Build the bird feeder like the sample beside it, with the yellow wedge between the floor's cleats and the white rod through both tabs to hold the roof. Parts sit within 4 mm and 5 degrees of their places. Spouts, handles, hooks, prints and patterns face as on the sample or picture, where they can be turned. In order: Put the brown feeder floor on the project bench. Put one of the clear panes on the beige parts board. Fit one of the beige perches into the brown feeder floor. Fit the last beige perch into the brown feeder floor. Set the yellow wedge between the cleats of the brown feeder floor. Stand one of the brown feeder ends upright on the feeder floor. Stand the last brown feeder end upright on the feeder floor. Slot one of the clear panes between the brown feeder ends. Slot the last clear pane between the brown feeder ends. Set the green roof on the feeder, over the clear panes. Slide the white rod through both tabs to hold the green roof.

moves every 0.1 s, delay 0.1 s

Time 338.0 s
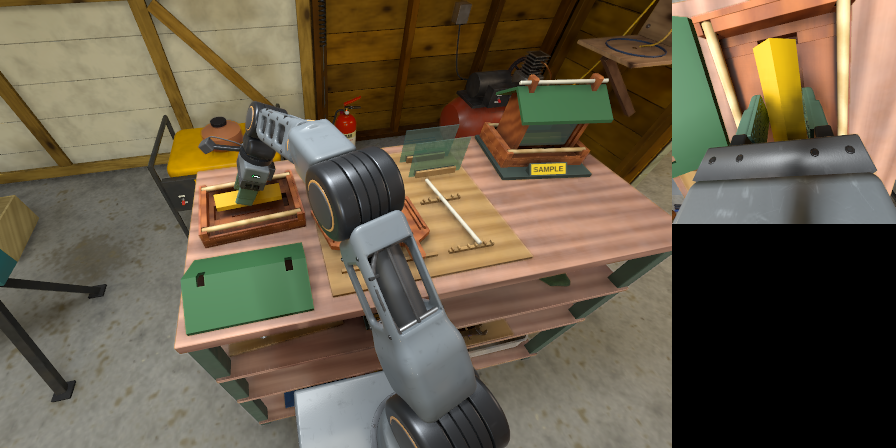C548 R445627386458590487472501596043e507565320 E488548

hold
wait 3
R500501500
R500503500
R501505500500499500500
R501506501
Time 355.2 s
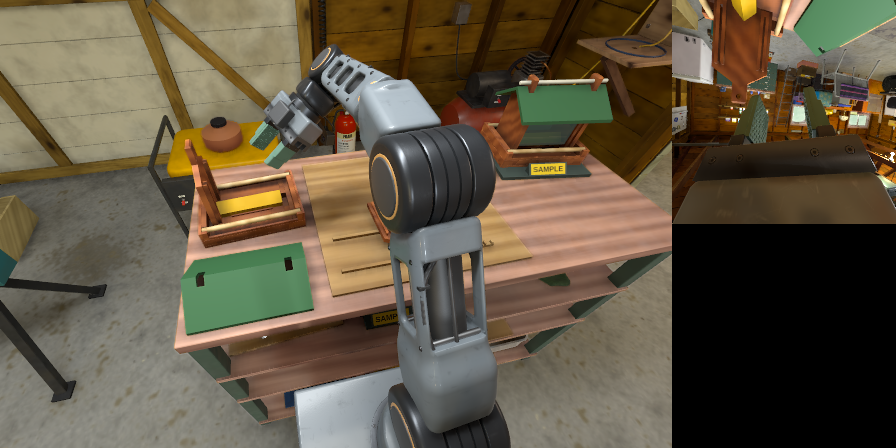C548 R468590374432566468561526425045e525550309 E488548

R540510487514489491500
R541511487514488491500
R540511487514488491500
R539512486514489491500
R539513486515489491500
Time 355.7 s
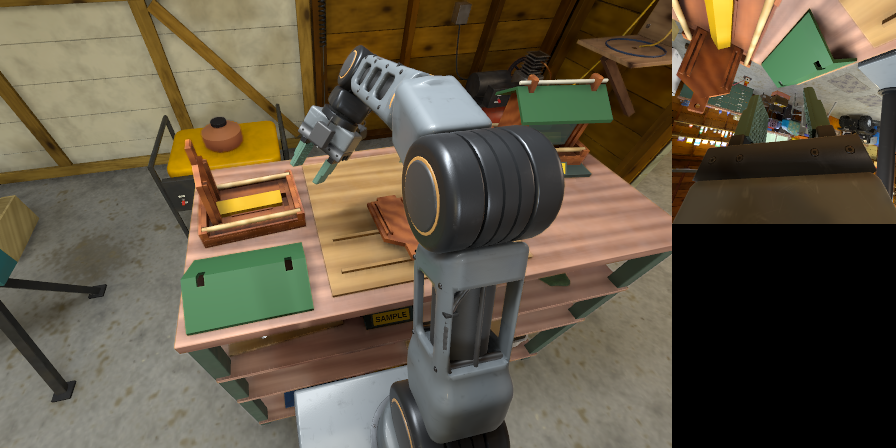C548 R490595367449583475578532447045e530544297 E488548

R539513487514489491500
R539514487514489491500
R538514487514488491500
R537515487514488491500
R537516488514489491500
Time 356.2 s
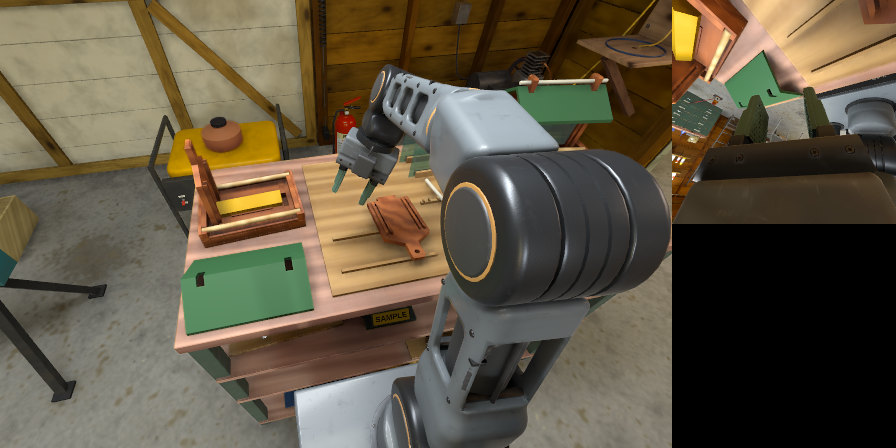C548 R510602359467594490592529473045e534539283 E488548

R535516488514489491500
R535516488514489491500
R534517488514489492500
R533518489514489492500
R531518490514489491500
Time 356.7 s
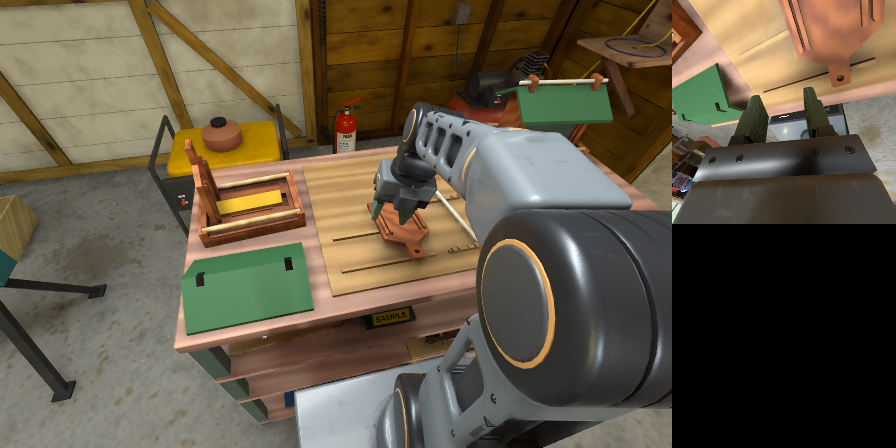C548 R529611353481598510598519499045e536538268 E488548

R529519491514490491500
R527522492513490492500
R523523495511492493500
R515520499507495495500
R506516501503498498500
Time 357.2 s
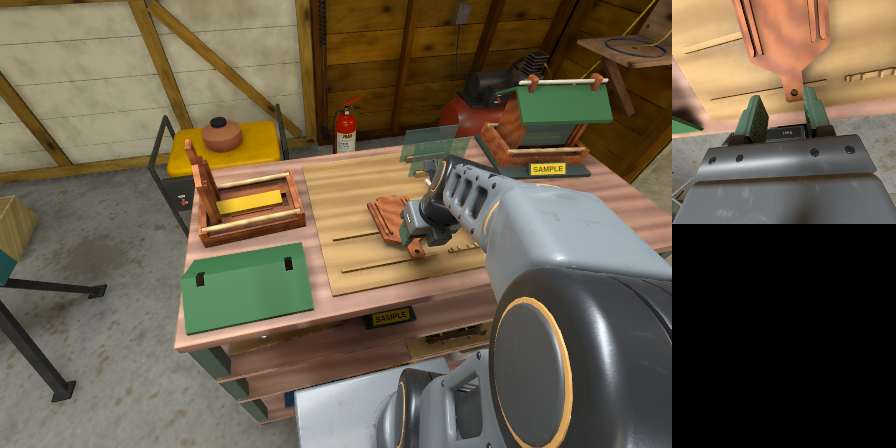C548 R543622349491595531598503519045e534539259 E488548

R501509501
hold
hold
hold
R500505501
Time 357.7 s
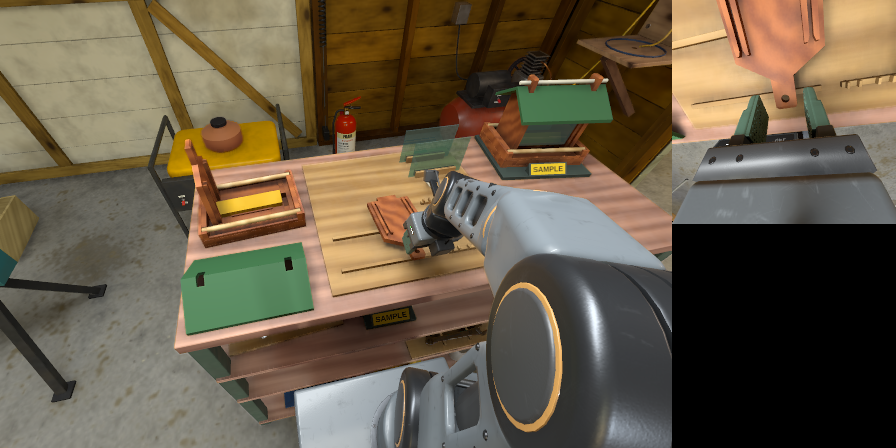C548 R545627349492594533598500521045e534538261 E488548

R500511502
R499516503
R499517502500499500500
R499515502
R500512502
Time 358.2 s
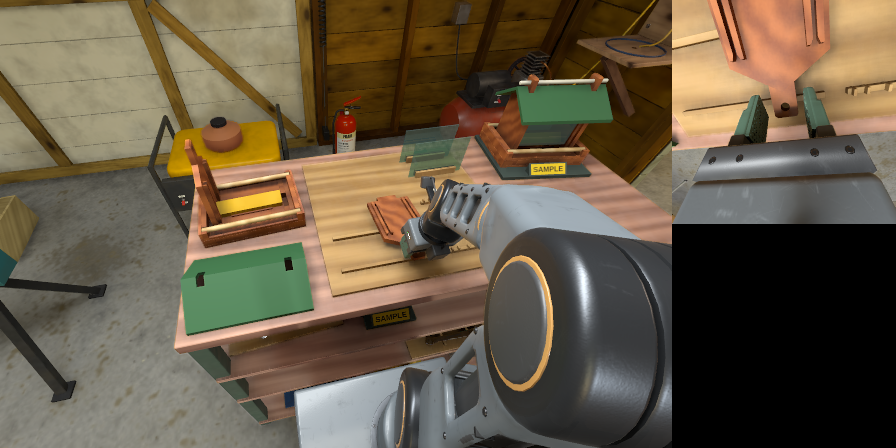C548 R544632350492594533598500522045e535538265 E488548

R500507501
hold
hold
R500499500500500500460
R500499500500500500460
R500500500500500500460
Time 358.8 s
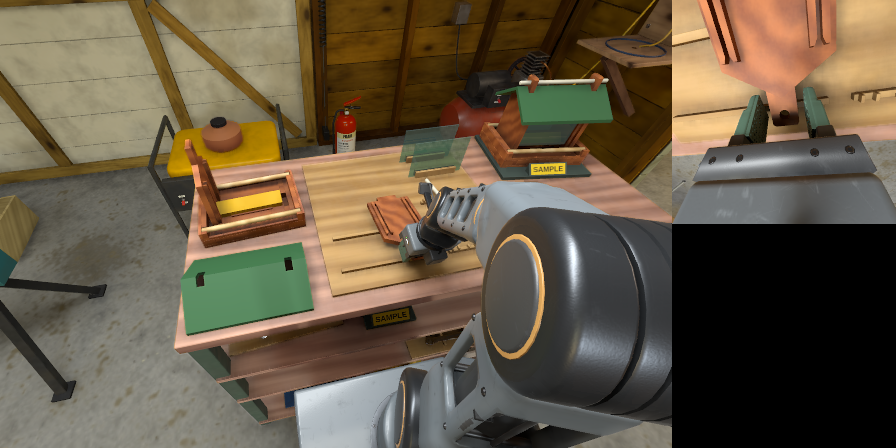C548 R544636350492594533598501522045e535538268 E488548

hold
R500500500500500500463
hold
R500499500
R500496500
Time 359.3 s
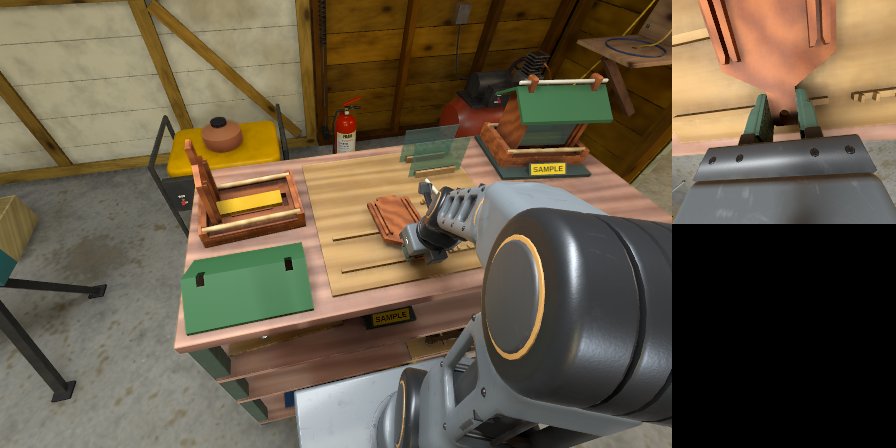C548 R544636350492594533598500522029e535538268 E488548

R500491500
R500485500
R500481500
R500483500
R500487500
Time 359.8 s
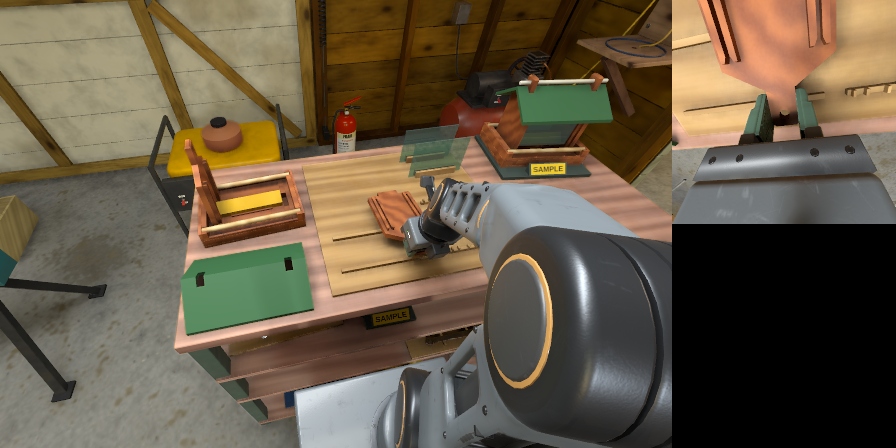C548 R544630350492594533597500522029e535538264 E488548

hold
R500498500
hold
R500500500501500500500
hold
hold
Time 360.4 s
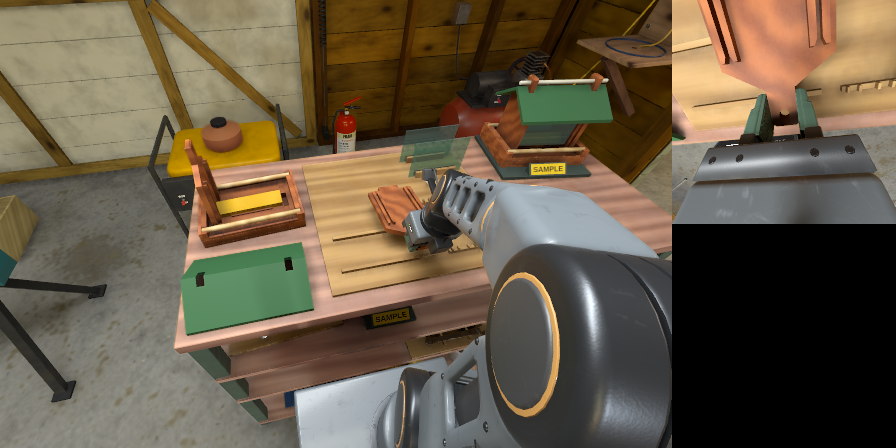C548 R544627350492594533598500522029e534538262 E488548

R500499501
R500496500
R500491500e500492499
R500485500e500484500
R500480500e500479501
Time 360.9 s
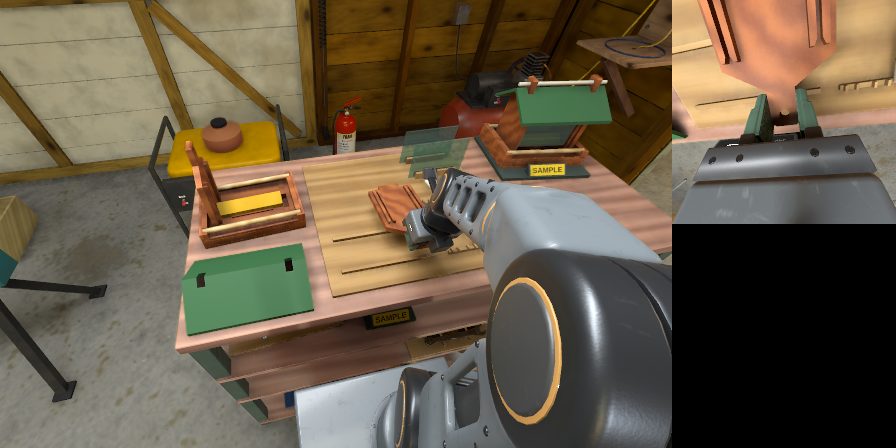C548 R545626350492594533598500522029e534539262 E488548

R500475500e500479498
R500473500e499479497
R500476500e500479499
R500477500e500479499
R500479500e500479500
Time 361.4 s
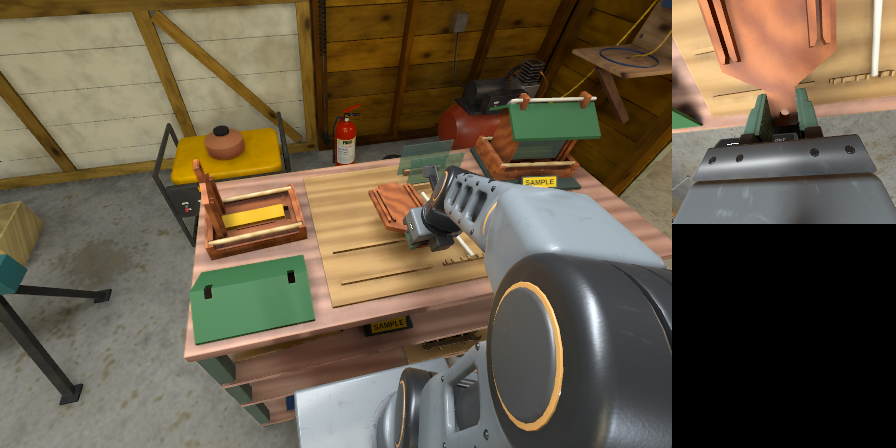C548 R544625350492594533598500522029e534538261 E488548

R500479500e500479500
R500479500e500479500
R500478500e500479500
R500478500e500479500
R500479501e500479500
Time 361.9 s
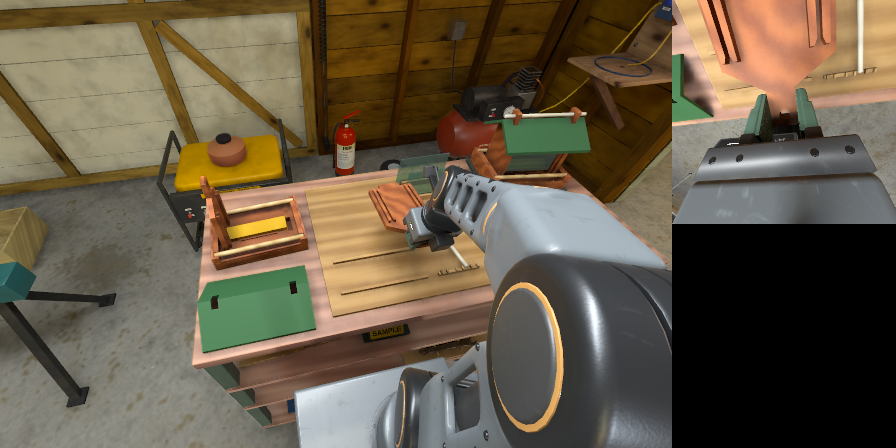C548 R544625350492594533598500522029e534539261 E488548

R500479500e500479500
R500479500e500479500
R500478500e500479500
R500480500e500479501
R500481500e500478501
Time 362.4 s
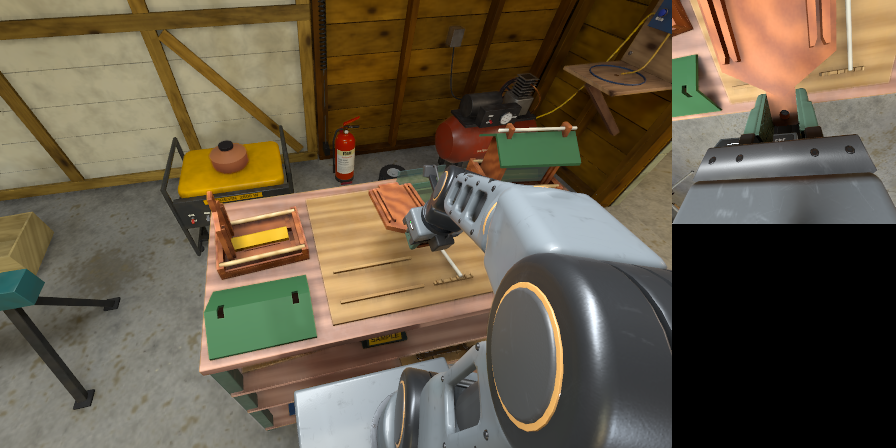C548 R544625350492594533598500522029e534539261 E488548

R500484500e501478503
R500489500e501484503
R500495500e500493501
hold
hold
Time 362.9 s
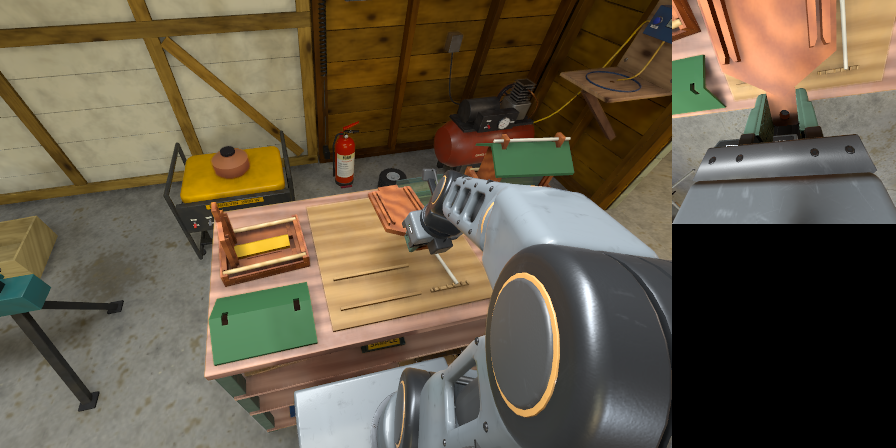C548 R544627350492594533598500522029e534538262 E488548

R495498502500499499500
R490497504499497497500
R484496505497494493500
R481495506495492491500
R478494506493490489500
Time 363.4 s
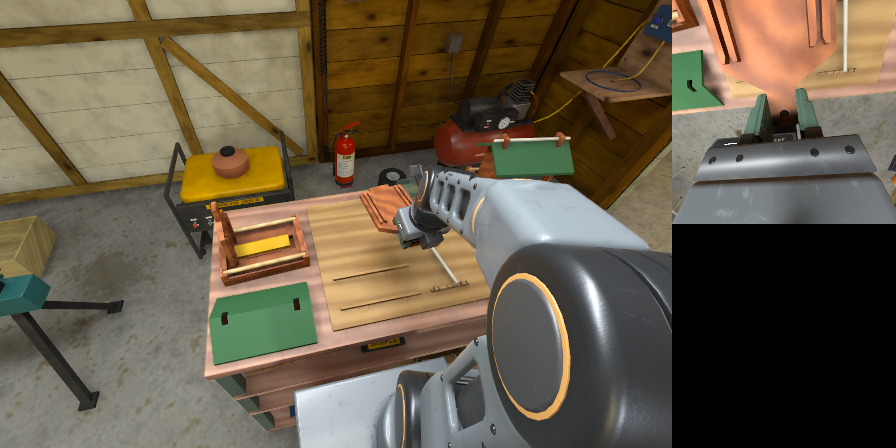C548 R540626352497596529596494528029e535538263 E488548

R476493507493488488500
R475492508493488487500
R474492508493488487500
R474492509493488487500
R474493510493488487500
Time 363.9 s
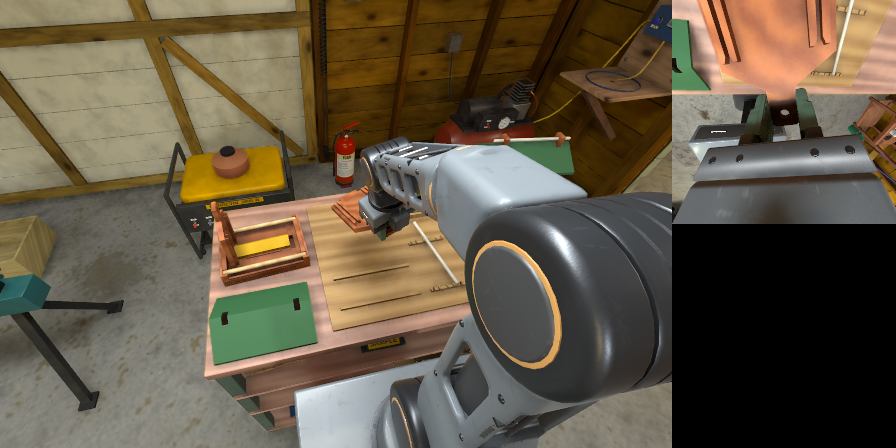C548 R527622356515597517584478549029e535538271 E488548

R474493510492488487500
R474493511492488488500
R474493512493488488500
R474493512493488487500
R474494513493487487500
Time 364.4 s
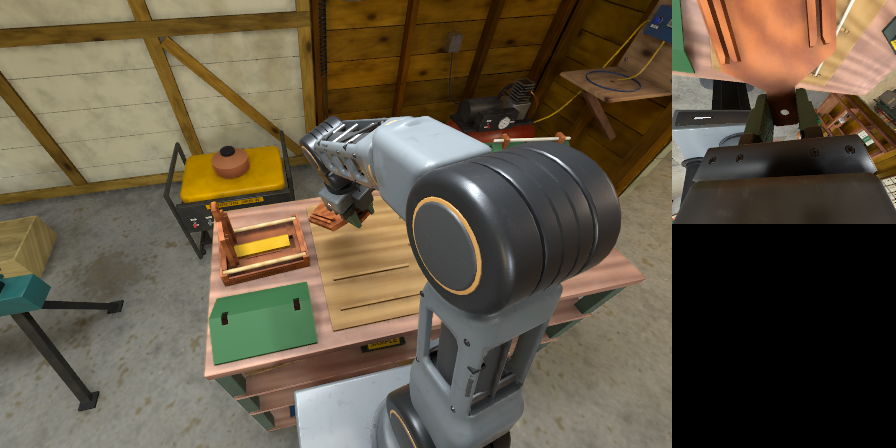C548 R513618362536593509565468569029e529540285 E488548

R474494514492487487500
R475494514492488487500
R475495515493488487500
R475496516493488487500
R475496516493488487500
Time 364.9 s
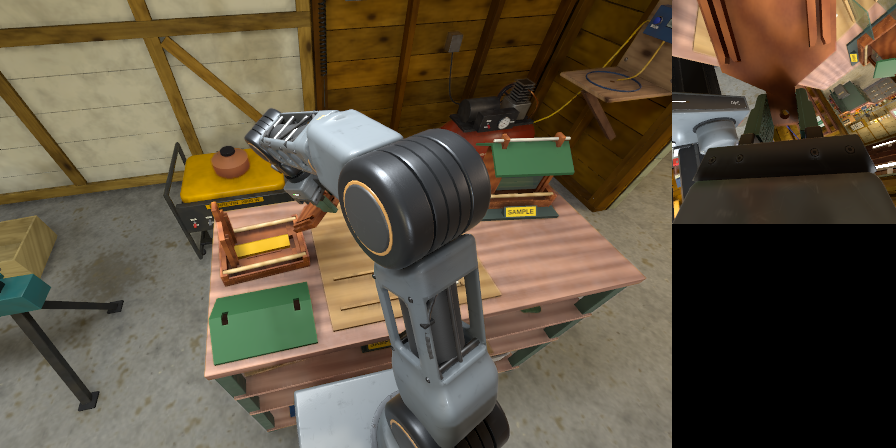C548 R500615369556583507539467586029e517546298 E488548

R475497517493488487500
R476497517493488487500
R477498518493488487500
R477499518493487487500
R478501519492487487500
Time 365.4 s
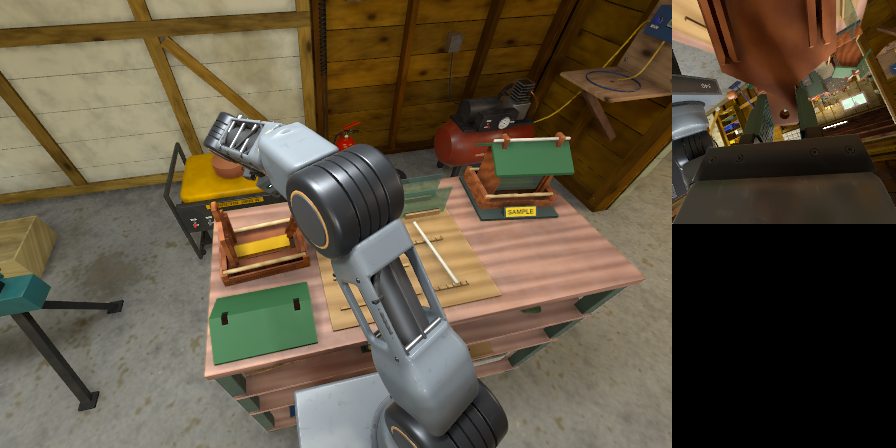C548 R487613378572568510512474596029e503558309 E488548

R478502519492488487500
R479504519493488487500
R480506519493487487500
R482509518493488487500
R484512517493488487500
